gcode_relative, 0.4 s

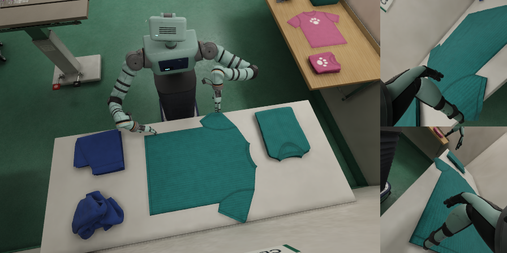R 502 -234 92, 0 0 -100, 26 97 0, 81, tips 13 -10 103, 18 89 104, 3 90 105. L 417 216 165, -1 0 -100, -100 0 1, 81, tips 13 10 103, 18 -89 104, 3 -90 105. Base. Camera 930 -35 1147, -37 6 -93, 18 98 0

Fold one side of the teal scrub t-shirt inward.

T1 G91 G1 X0.0 Y0.1 Z-0.3 A0.0 B0.0 C0.0 S70.6
T1 M100 (thumb) 0.0 10.0 1.0
T1 M100 (index) 0.0 -9.9 1.0
T1 M100 (middle) 0.1 -11.0 0.0
T2 G91 G1 X0.2 Y2.0 Z-1.5 A0.1 B0.1 C-2.0 S70.6
T2 M100 (thumb) 0.0 -10.0 1.0
T2 M100 (index) 0.0 10.0 1.0
T2 M100 (middle) 0.0 11.0 0.0
